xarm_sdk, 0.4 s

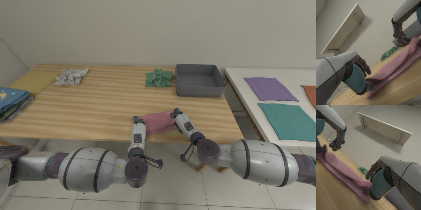R 602 -101 822, 68 19 -71, 62 36 69, 27, tips 22 34 153, 30 82 155, 6 81 154. L 551 104 822, 68 20 -70, -71 -3 -70, 28, tips 21 -34 153, 30 -82 155, 6 -82 154. Base. Head 0 49. Camera 212 0 1396, 66 0 -75, 0 -100 0
right.set_servo_cartesian([602.0, -100.8, 822.4, 135.6, 7.2, 112.8])
right.set_gripper_position(195)
right.move_thumb(21.6, 33.8, 153.1)
right.move_index(30.0, 82.2, 154.8)
right.move_middle(5.7, 80.8, 154.0)
left.set_servo_cartesian([550.6, 104.2, 822.2, -135.2, 7.0, -80.6])
left.set_gripper_position(200)
left.move_thumb(21.2, -33.7, 153.3)
left.move_index(30.1, -82.2, 154.9)
left.move_middle(6.0, -82.1, 154.1)
base.move(0.0, 0.0, 0.0)
head.move(-0.1, 48.7)

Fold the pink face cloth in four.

right.set_servo_cartesian([601.8, -100.8, 824.2, 135.6, 7.2, 112.8])
right.set_gripper_position(218)
right.move_thumb(21.3, 32.2, 153.0)
right.move_index(30.1, 83.7, 154.7)
right.move_middle(5.6, 83.6, 154.5)
left.set_servo_cartesian([551.2, 104.3, 824.4, -135.1, 7.0, -80.7])
left.set_gripper_position(217)
left.move_thumb(21.5, -32.2, 153.1)
left.move_index(30.1, -83.2, 154.9)
left.move_middle(6.0, -83.6, 154.4)
base.move(0.0, 0.1, 0.0)
